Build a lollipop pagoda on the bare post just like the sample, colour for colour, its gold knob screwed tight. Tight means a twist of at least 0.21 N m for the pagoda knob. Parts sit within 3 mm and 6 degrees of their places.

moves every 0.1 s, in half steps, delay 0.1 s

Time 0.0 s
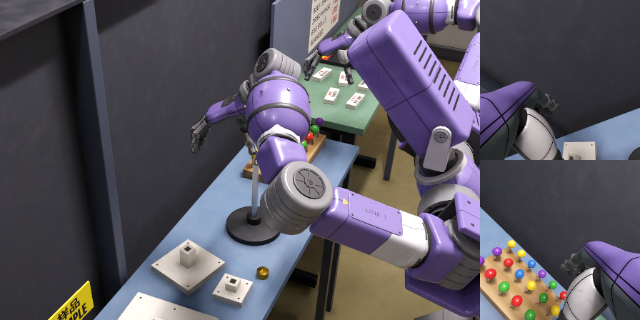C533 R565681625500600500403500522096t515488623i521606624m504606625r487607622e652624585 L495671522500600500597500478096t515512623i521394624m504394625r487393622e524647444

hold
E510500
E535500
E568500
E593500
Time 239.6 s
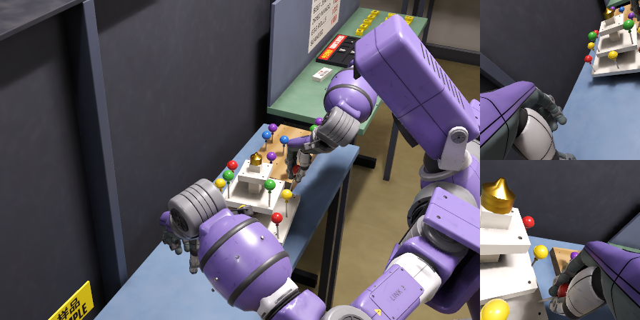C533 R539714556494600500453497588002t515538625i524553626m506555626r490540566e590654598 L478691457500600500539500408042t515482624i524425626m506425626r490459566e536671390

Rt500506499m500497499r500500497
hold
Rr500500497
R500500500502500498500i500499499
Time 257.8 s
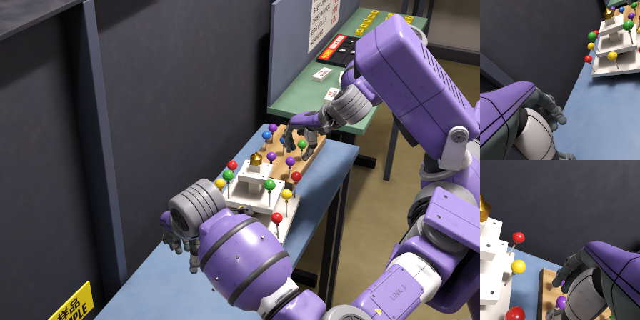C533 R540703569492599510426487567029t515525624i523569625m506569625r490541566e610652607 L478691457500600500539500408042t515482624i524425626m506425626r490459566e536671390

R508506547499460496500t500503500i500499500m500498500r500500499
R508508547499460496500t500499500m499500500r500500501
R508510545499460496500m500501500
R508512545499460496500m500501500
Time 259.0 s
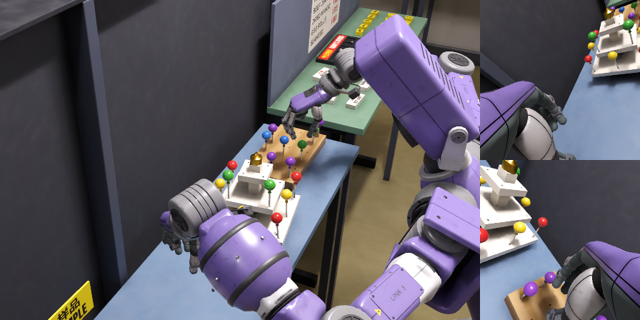C533 R546707597496600501401496487029t515525624i523569625m506569625r490541566e644671612 L478691457500600500539500408042t515482624i524425626m506425626r490459566e536671390

R511512551499460494500
R511520551501460496500
R509532541502464498500e486500500
R507540527499470496500
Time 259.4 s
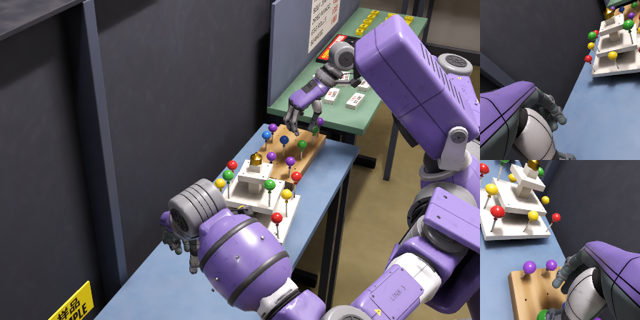C533 R548711607499600500408499461029t515525624i523569625m506569625r490541566e642672613 L478690458500600500539500408042t515482624i524425626m506425626r490459566e536671390

R502526514500482498500
R501512504
hold
hold
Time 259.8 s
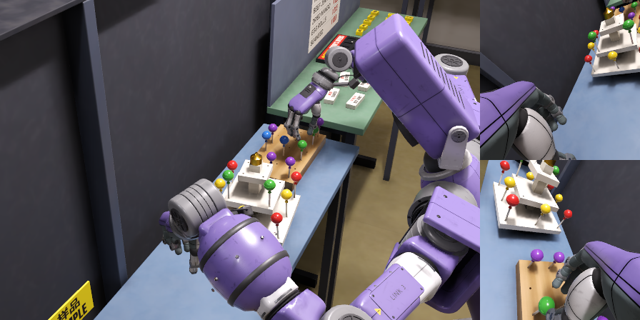C533 R548715609500600500411500453029t515525624i523569625m506569625r490541566e641672613 L478691457500600500539500408042t515482624i524425626m506425626r490459566e536671390

R500510500
R500522500
R502530502
R502530502
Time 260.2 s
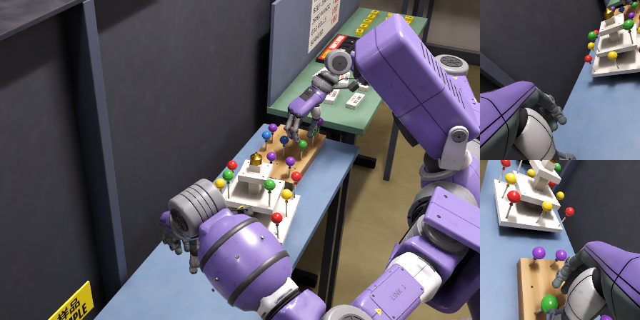C533 R548718609500600500411500454029t515525624i523569625m506569625r490541566e641673613 L478691457500600500539500408042t515482624i524425626m506425626r490459566e536671390

R500524500
R500518500t500502500i500497500m500497500
R500510500t500504500i500495500m500495500
R500506500m500495500
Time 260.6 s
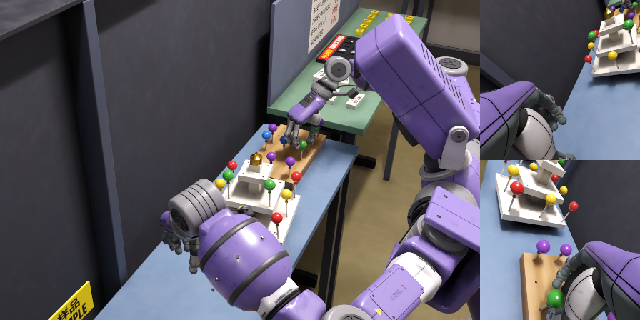C533 R548722609500600500411500454025t515527624i523566625m506566625r490541566e641674613 L478691457500600500539500408042t515482624i524425626m506425626r490459566e536671390

Rt500503500i500495500m500495500
Rt500498500i500495500m500495500
Rt500502499i500499499m500499499
Rt501508499i500499499m500499499r500500498
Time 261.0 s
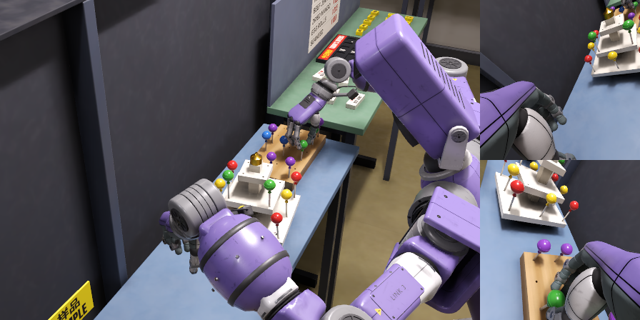C533 R548723609500600500411500454021t515526624i524562626m506562626r490541566e641674613 L478691457500600500539500408042t515482624i524425626m506425626r490459566e536671390

Rt501511498i499499499m500499499r500500497
Rt501509498i499497499m500497499
Ri499494499m500495498r500500497
Rr500500497
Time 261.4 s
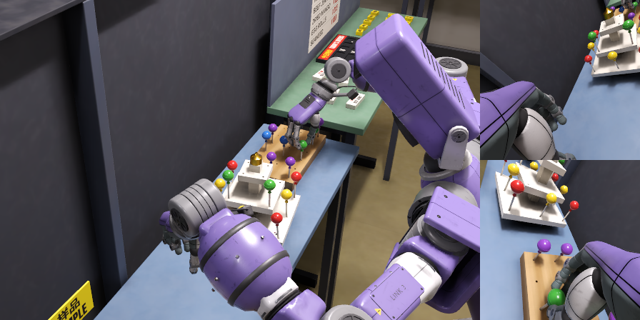C533 R548723609500600500411500454020t515529624i524564625m506563625r490541563e641674613 L478691457500600500539500408042t515482624i524425626m506425626r490459566e536671390

R500494500
R500470500t501509498i499496499r500500497
R498442498
R490416490500498500500
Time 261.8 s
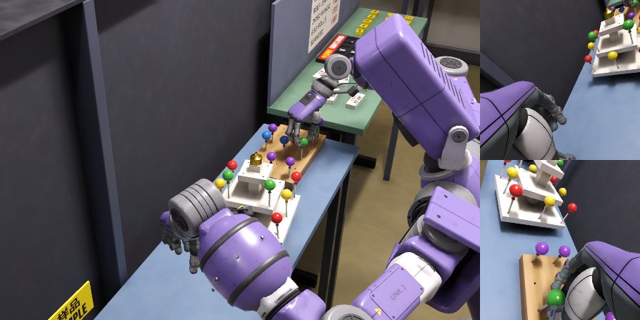C533 R548717609500600500411500454019t515529624i523563625m506562625r490541559e641673613 L478691458500600500539500408042t515482624i524425626m506425626r490459566e536671390

R478404475r500501497e469466499
R457416452
R440440435
R427464419r500501499
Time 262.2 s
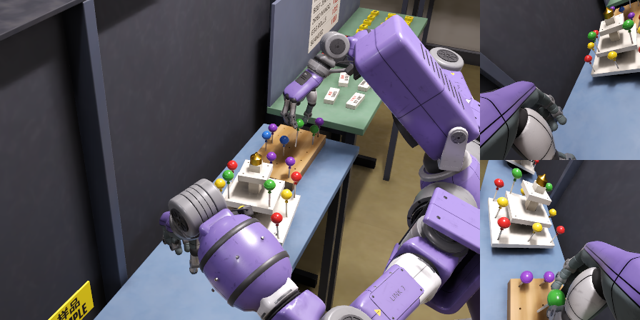C533 R540700600500600500412500453019t515529624i523563625m506562625r490542557e632667613 L478690457500600500539500408042t515482624i524425626m506425626r490459566e536671390

R423482416e426472492
R424490413e421470487
R428486411e420468481
R430480412e421472477
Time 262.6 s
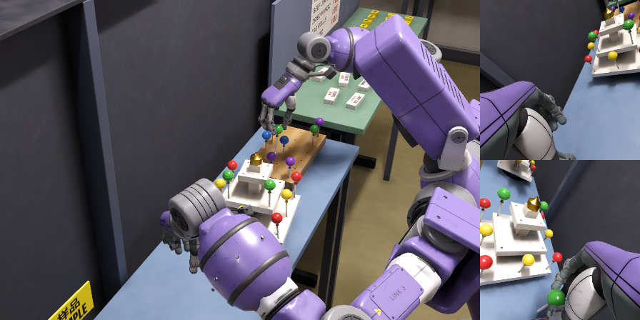C533 R525697582501600500412501453019t515529624i523563625m506562625r490542556e616660610 L478691457500600500539500408042t515482624i524425626m506425626r490459566e536671390

R429474415e422470471
R422474422e414470462
R415478431e411474454
R418490447e419486455
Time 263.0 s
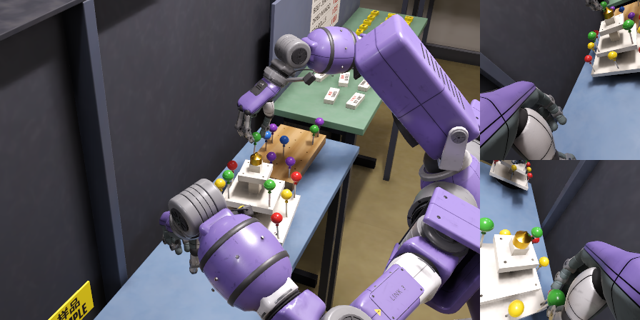C533 R508691565501600500412501453019t515529624i523563625m506562625r490542556e597654602 L478691457500600500539500408042t515482624i524425626m506425626r490459566e536671390

R433504465e437500464
R463508484e464504480
R487502494e489502494
hold
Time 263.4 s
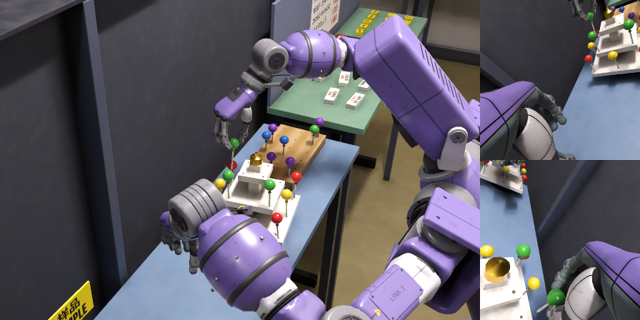C533 R499692561501600500412501453019t515529624i523563625m506562625r490542556e589654597 L478691457500600500539500408042t515482624i524425626m506425626r490459566e536671390

hold
R508496499
R517492495
R523492492
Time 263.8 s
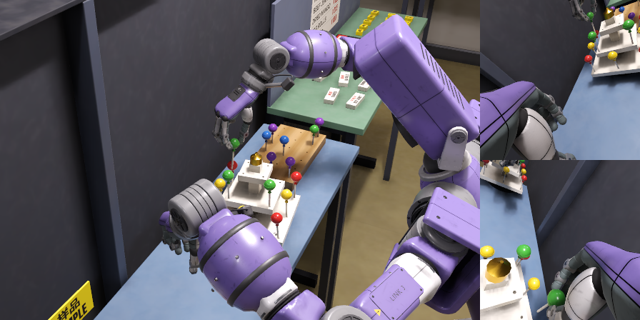C533 R501691560500600500412500453019t515529624i523563625m506562625r490542556e590654598 L478691457500600500539500408042t515482624i524425626m506425626r490459566e536671390

R523500492
R517510493
R511516496
R508516497
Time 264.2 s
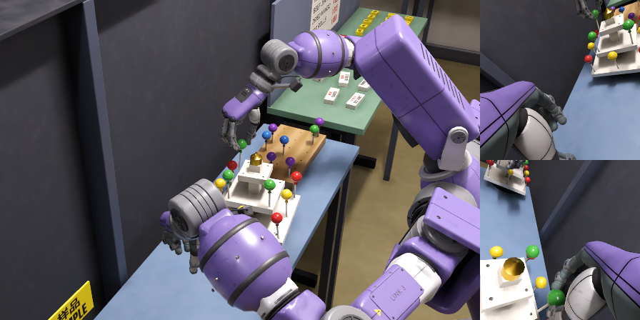C533 R505693559500600500412500453019t515529624i523563625m506562625r490542556e593654600 L478691457500600500539500408042t515482624i524425626m506425626r490459566e536671390

R508512497
R506508497t500509498m500497499r499501499
R502508500
R500508500e502496500
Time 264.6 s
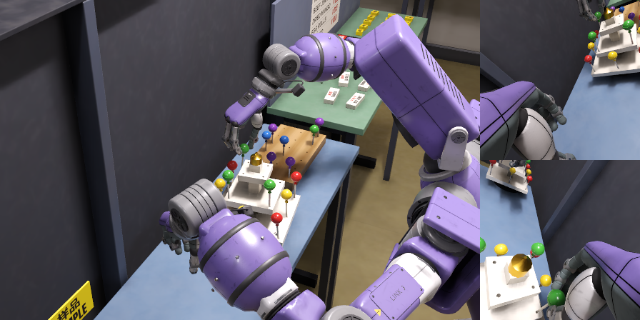C533 R506695558500600500412500453019t515529624i523563625m507563625r489543555e593655600 L478691457500600500539500408042t515482624i524425626m506425626r490459566e536671390

R500508500
R500504500
hold
hold
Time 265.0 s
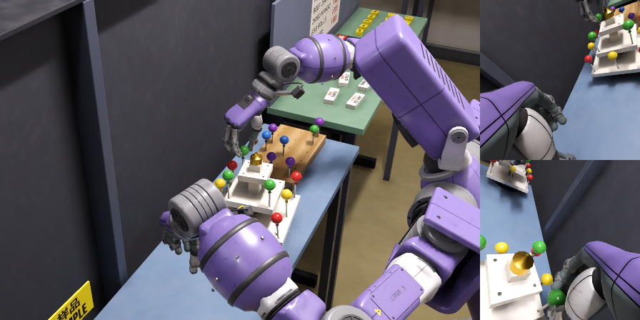C533 R506696558500600500412500453019t514529624i523563625m507563625r489543555e594654600 L478691457500600500539500408042t515482624i524425626m506425626r490459566e536671390

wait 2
R492506499499500494500
R485510496498500490500
R487508496499500492500
hold
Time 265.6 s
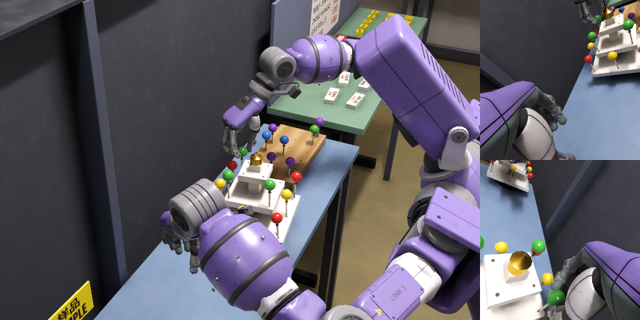C533 R504697558505600499412504453019t514529624i523563626m507563625r489543555e590655599 L478691457500600500539500408042t515482624i524425626m506425626r490459566e536671390

hold
Rt502509498
hold
R498502500t502507499i500496499r500500501
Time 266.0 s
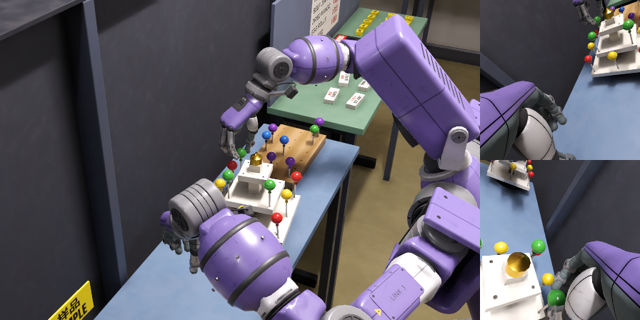C533 R504697558505600499412504453019t514529624i523563626m507563625r489543555e590655599 L478691457500600500539500408042t515482624i524425626m506425626r490459566e536671390

R500506502t502506499m499498500r501499502
Rt501505499i500497499
Rr500499502
Rt501505499
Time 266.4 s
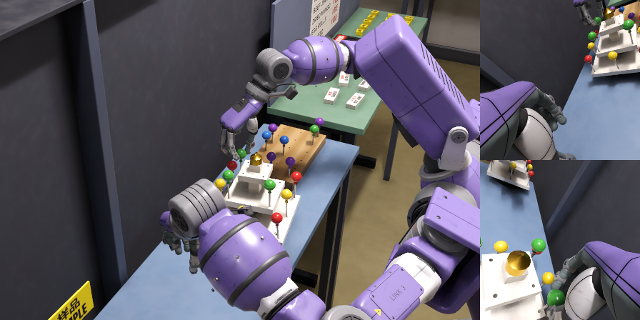C533 R504698558505600499412504453020t515529624i524563625m506563626r490542558e590655599 L478691457500600500539500408042t515482624i524425626m506425626r490459566e536671390

Rr500499502
Rt501504499
hold
Rm501499499r500500501
hold
Rt500503499i500498499
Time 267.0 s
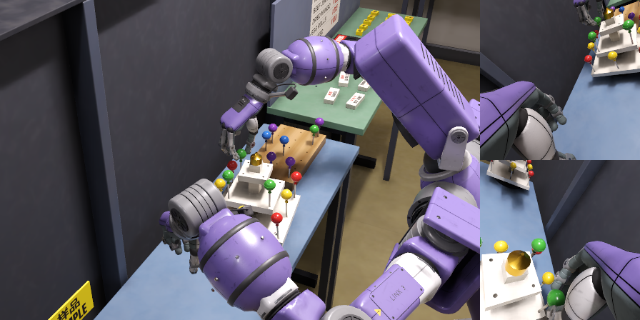C533 R504698558505600499412504453020t515528624i524563625m506563625r490541560e590655599 L478691457500600500539500408042t515482624i524425626m506425626r490459566e536671390

Rt500501500i500499500m499499500
Rt500499500i500501500m499500500r500500499
Rt500499500i500502500m499501500
Rt500498500i500502500m500502500
Rt500497500i500503500m500503500
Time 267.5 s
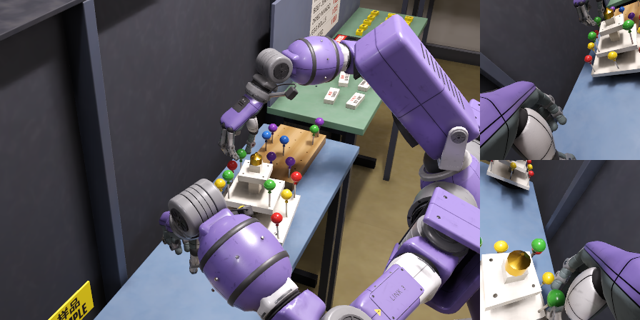C533 R504698558505600499412504453023t515527624i524565625m505564625r490542559e590655599 L478691457500600500539500408042t515482624i524425626m506425626r490459566e536671390

Rt500496500i500505500m500506500r500500501
Rt500498500r500499504
Rm501504500r500499505
Rm501501500r500499505
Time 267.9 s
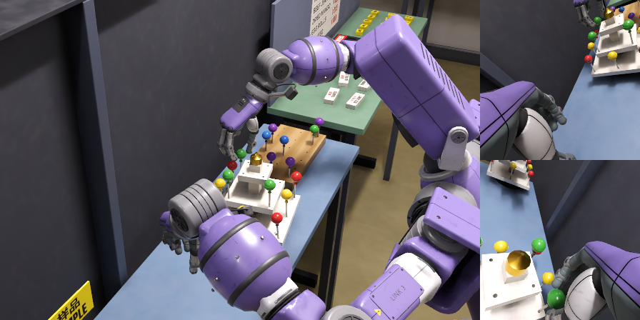C533 R504698558505600499412504453031t515524624i524569625m506569625r490541561e590655599 L478691457500600500539500408042t515482624i524425626m506425626r490459566e536671390

hold
Rr500500502
hold
hold
R500494500i499500500
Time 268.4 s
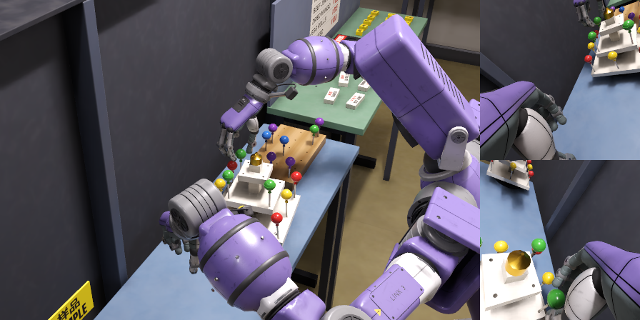C533 R504698558505600499412504453032t515524624i524570625m506570625r490540566e590655599 L478691457500600500539500408042t515482624i524425626m506425626r490459566e536671390

R500484500
R502464502
R508452509500502500500
R524456534502508500500
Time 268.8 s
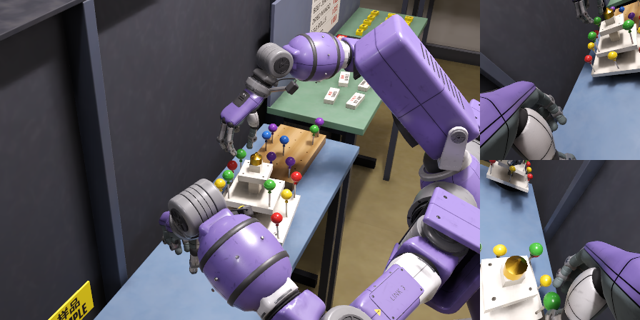C533 R504692559505600499412504453032t515524624i523570625m506570625r490540566e591653598 L478691457500600500539500408042t515482624i524425626m506425626r490459566e536671390

R543472562502512500500e555486525
R557490582500518502500
R563506587500522502500t500502500i500498500m500498500
R566520588500526500500t500504499m500498499r500500499
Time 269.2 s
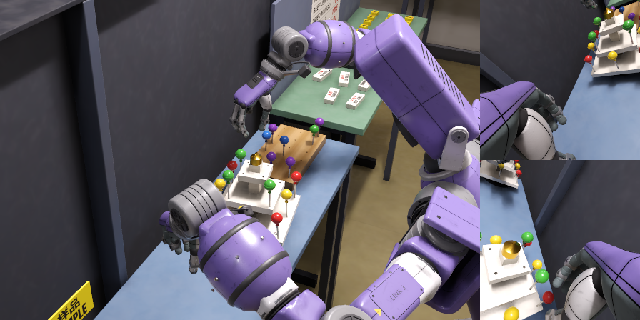C533 R515689574504600500407503465031t515524624i523570625m506569625r490540566e605653605 L478691457500600500539500408042t515482624i524425626m506425626r490459566e536671390

R565524584500526500500t500501500m500499500r500500501e584520530
R565526584500528500500
R567524586502528502500r500500501e583536522
R565524586502528502500
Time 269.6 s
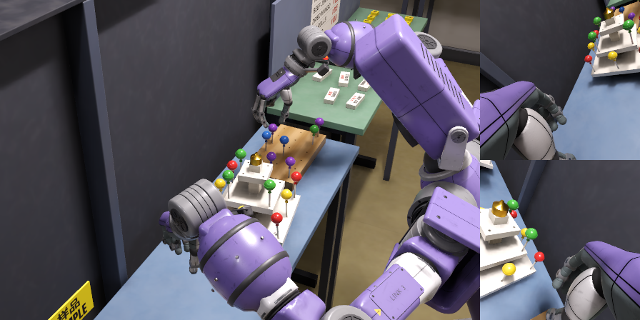C533 R528694591502600499401502483029t515525624i523568625m506569625r490540566e622659611 L478691457500600500539500408042t515482624i524425626m506425626r490459566e536671390

R567522586502530500500
R565520584500530500500
R565522584500528500500
R567526586502528502500
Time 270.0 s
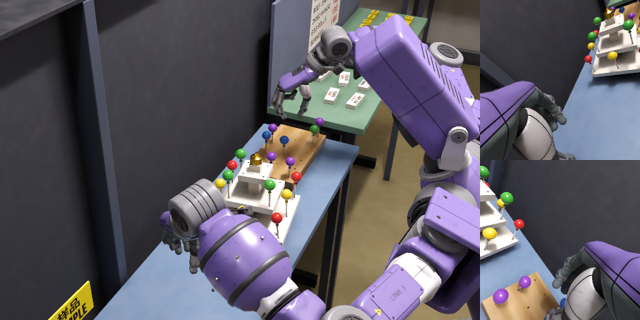C533 R542698609501600499400501505029t515525624i523568625m506569625r490540566e638666612 L478691457500600500539500408042t515482624i524425626m506425626r490459566e536671390

R565530584502526502500
R562538579502524500500
R557550573500522500500
R542560554500518500500
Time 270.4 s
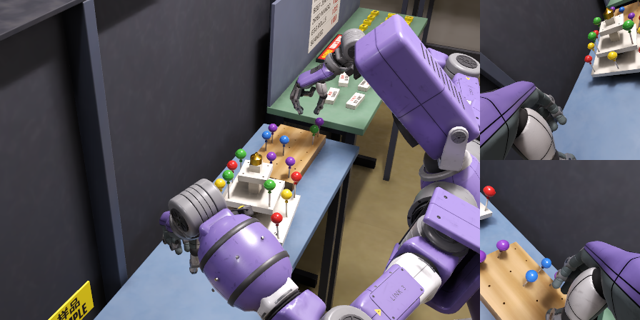C533 R555706626500600500403500522029t515525624i523568625m506569625r490540566e651673611 L478691457500600500539500408042t515482624i524425626m506425626r490459566e536671390

R526560534502514500500
R511538514
R505516505
hold
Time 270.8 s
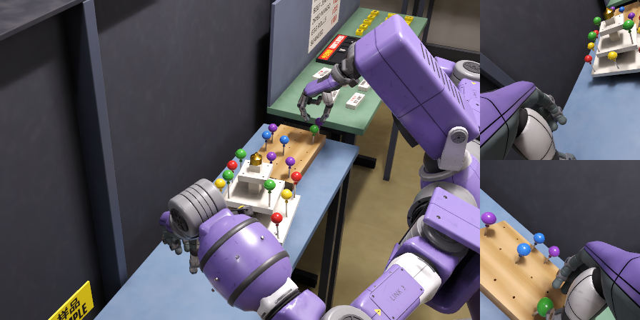C533 R559715630500600500404500528029t515525624i523568625m506569625r490540566e655676610 L478691457500600500539500408042t515482624i524425626m506425626r490459566e536671390

hold
R500510498
R501522496500500502500
R502530498
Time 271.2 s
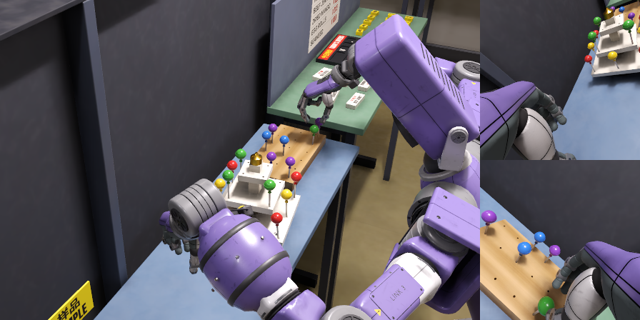C533 R559717630500600500404500528029t515525624i523568625m506569625r490540566e655676610 L478691457500600500539500408042t515482624i524425626m506425626r490459566e536671390

R500530500
R500526500
R500516500t500503500i500497500m500497500
R502510500t500505500i500495500m500495500
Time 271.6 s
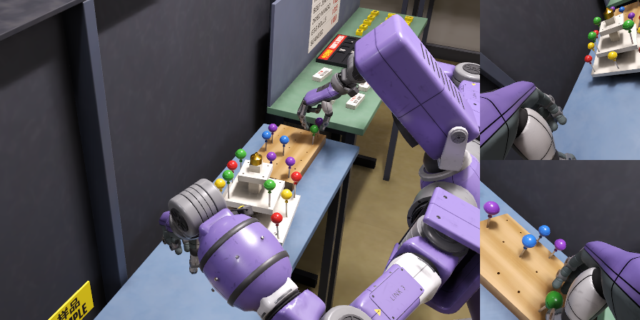C533 R559722630500600501404499528028t515525624i523567625m506568625r490540566e656677609 L478691457500600500539500408042t515482624i524425626m506425626r490459566e536671390

R500506500t500505500m500495500
Rt500505500i500495500m500495500
Rt500499500i501500500m500497500
Rt501504499i500498499m500498499r500500499
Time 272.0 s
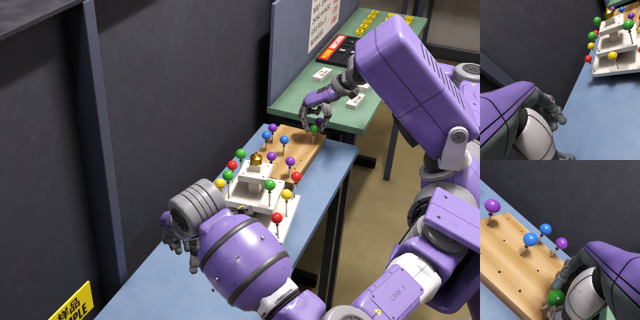C533 R559723630500600501404499528021t515528625i524564626m507563626r490540566e656677609 L478691457500600500539500408042t515482624i524425626m506425626r490459566e536671390

Rt501509497i499496498m500497498r500500497
Ri499497499
Rt500507498r500500497
Rt500506499r500500497
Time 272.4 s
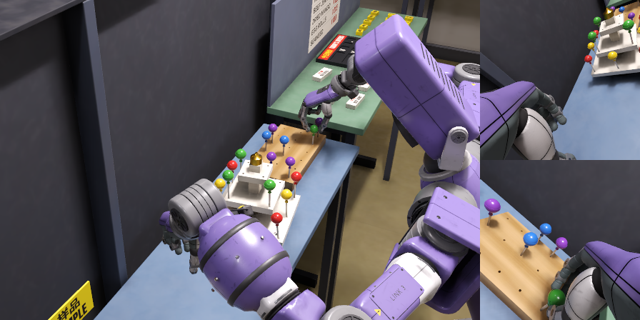C533 R559723630500600500404499528020t515529624i524564625m507563625r490540563e656677609 L478691457500600500539500408042t515482624i524425626m506425626r490459566e536671390

Ri500496499
R500496500t500507499r500500497
R500472500r500500497
R500444498500502500500r500501497
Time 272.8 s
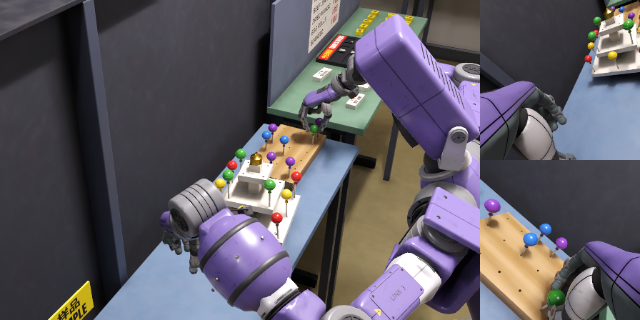C533 R559721630500600500404500528020t515529624i524563625m507563625r490540560e656677609 L478691458500600500539500408042t515482624i524425626m506425626r490459566e536671390

R496416489500510500500
R489402473500518500500t501508498
R479414449500524498500i499496499m499496499r500501499
R468434422500528498500t501509498
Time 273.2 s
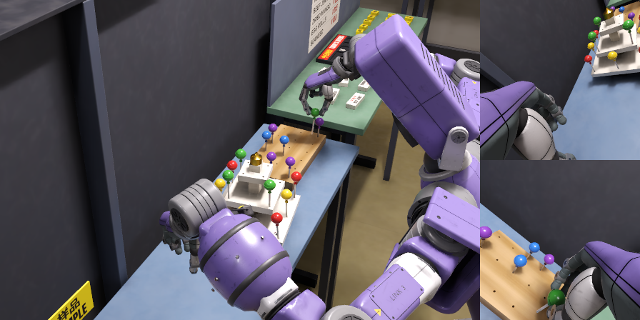C533 R557703624500600500408500539019t515529624i524563625m506563625r490542558e652673611 L478691457500600500539500408042t515482624i524425626m506425626r490459566e536671390

R462464405500530500500r500501498e449468509
R458484396500530500500e439462508
R458494394498532500500r500501499e422458505
R458496394498534500500e407458502
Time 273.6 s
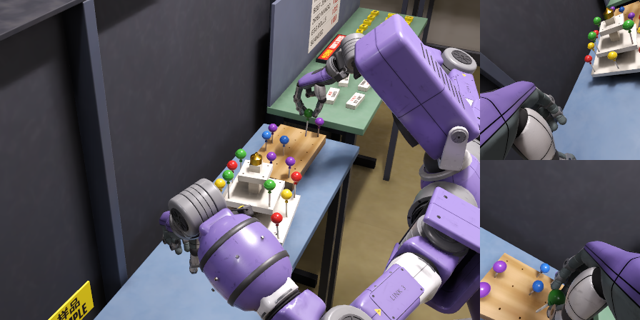C533 R549698603500600500419500558019t515530624i524563625m506563625r490543556e639666612 L478691457500600500539500408042t515482624i524425626m506425626r490459566e536671390

R456492396500534500500e393452494
R456488394500534500500e384446483
R458484396498532500500e379444468
R460480395498530498500e379446456
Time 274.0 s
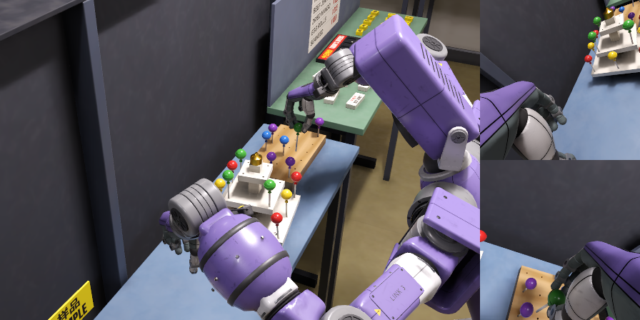C533 R540695582500600500435500576019t515530624i524563625m506563625r490543556e616655609 L478691457500600500539500408042t515482624i524425626m506425626r490459566e536671390

R458478394498528498500e380442441
R458478396500526500500e391442431
R465488413500520500500e414458436
R474500433500514500500e436476448
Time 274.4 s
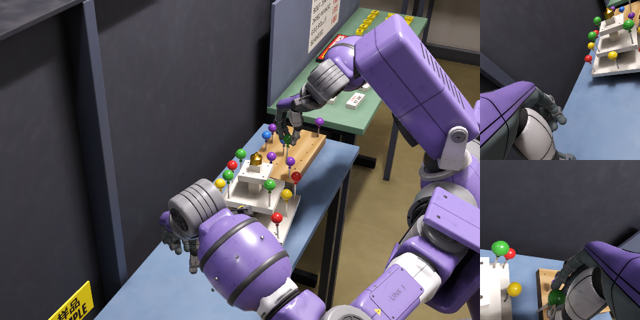C533 R532691561500600500450500587019t515530624i524563625m506563625r490543556e594644596 L478691457500600500539500408042t515482624i524425626m506425626r490459566e536671390

R486504464498508500500t500508497
hold
R500500500
hold
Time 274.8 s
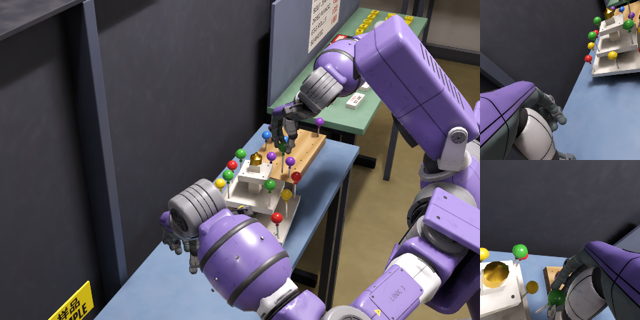C533 R530692556500600499453501588019t515530624i524563625m506563625r490543556e589643592 L478691458500600500539500408042t515482624i524425626m506425626r490459566e536671390

R500498498
R499492492
R498488486
R495492481
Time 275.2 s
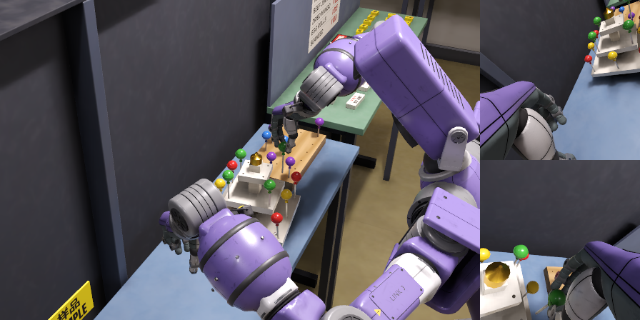C533 R530691555500600499453501588019t515530624i524563625m506563625r490543556e589643592 L478691457500600500539500408042t515482624i524425626m506425626r490459566e536671390

R494500479
R495512483
R496518489
R497516492
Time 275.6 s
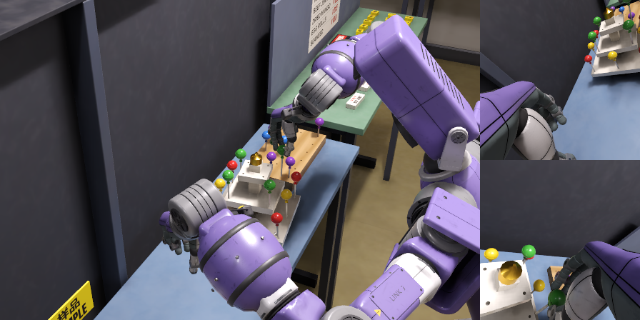C533 R529692551500600499453501588019t515530624i524563625m506563625r490543556e586643589 L478691457500600500539500408042t515482624i524425626m506425626r490459566e536671390

R499510492
R499508494
R500508498
R500510500
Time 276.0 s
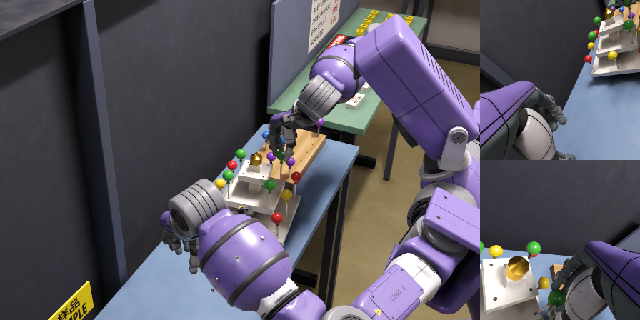C533 R528694550500600499453501588019t515530624i524563625m506563625r490543556e585644589 L478691457500600500539500408042t515482624i524425626m506425626r490459566e536671390

R500510500t499508498i499495499
hold
hold
hold
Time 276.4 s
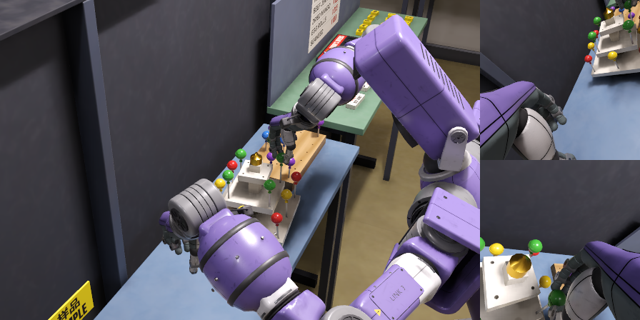C533 R528696550500600499453501588019t513529624i524563625m506563625r490543556e584644589 L478691457500600500539500408042t515482624i524425626m506425626r490459566e536671390

R500504502502500502500
R501510504503500504500
hold
hold
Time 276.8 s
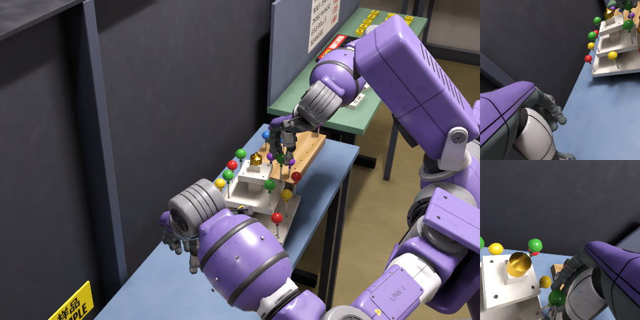C533 R528697551499600501453499588019t513529624i524563625m506563625r490543556e584645589 L478691457500600500539500408042t515482624i524425626m506425626r490459566e536671390

hold
R498506502t501507499i499497499m501496498
R498510502t501506499
Rt502505499r500499501
Ri500498499m500497499r500499502
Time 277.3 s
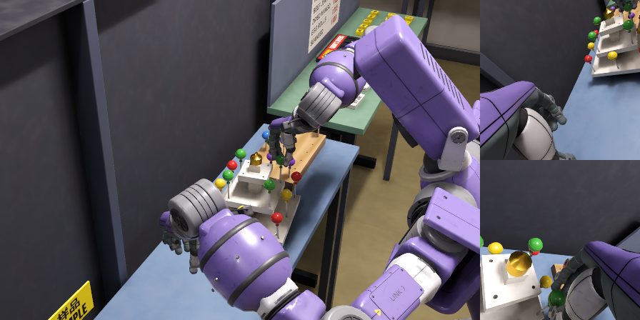C533 R528698551499600500453499588019t514529624i523563625m507563625r490543556e584645590 L478691457500600500539500408042t515482624i524425626m506425626r490459566e536671390

Rt501505499
R500502500m500498499r500499502
hold
Rt500504499r500500502
Rr500500501
